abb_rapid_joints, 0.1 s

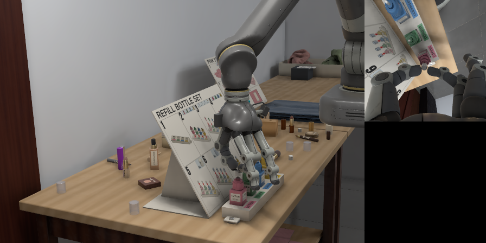R joints -82 34 -21 106 5 51 -112, 282 484 117, -1 0 -100, -86 51 1, 12, tips 0 -20 158, 30 99 174, 0 15 158, -30 99 173. Torso joints 749. Base. Camera -167 1629 543, 45 -86 -24, -89 -46 -3
MoveAbsJ [-82.0,34.1,-21.3,105.8,5.0,50.7,-112.4], vmax, fine, tool0;
g_MoveTo 11.8;
Set_thumb [0.0,-20.4,157.6];
Set_index [30.3,99.3,173.5];
Set_middle [0.0,14.7,157.7];
Set_ring [-30.3,99.2,173.4];
Set_torso [748.7];
Set_base [0.0,0.0,0.0];

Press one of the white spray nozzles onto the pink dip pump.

MoveAbsJ [-81.9,34.2,-21.2,105.8,5.1,50.5,-112.4], vmax, fine, tool0;
g_MoveTo 14.8;
Set_thumb [0.0,-20.7,157.6];
Set_index [30.3,120.3,160.5];
Set_middle [0.0,17.7,159.7];
Set_ring [-30.3,120.2,160.4];
